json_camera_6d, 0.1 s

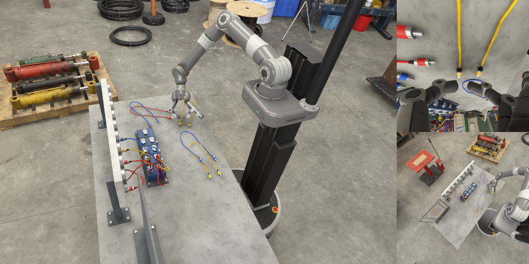R -103 -86 1672, 1 98 19, 99 1 -10, 17, tips 0 -21 158, 30 125 157, 0 19 160, -30 125 157. Base. Camera 1989, 8 -72 -69
{"arm": {"position": [-0.103, -0.086, 1.672], "rotation": [0.105, -0.194, 0.975, 0.994, 0.012, -0.104], "gripper": 0.017, "thumb": [0.000, -0.021, 0.158], "index": [0.030, 0.125, 0.157], "middle": [0.000, 0.019, 0.160], "ring": [-0.030, 0.125, 0.157]}, "base": [0.000, 0.000, 0.000]}

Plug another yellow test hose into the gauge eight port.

{"arm": {"position": [-0.106, -0.067, 1.691], "rotation": [0.097, -0.197, 0.976, 0.995, 0.008, -0.098], "gripper": 0.017, "thumb": [0.000, -0.021, 0.158], "index": [0.030, 0.124, 0.157], "middle": [0.000, 0.019, 0.160], "ring": [-0.030, 0.124, 0.157]}, "base": [0.000, 0.000, 0.000]}
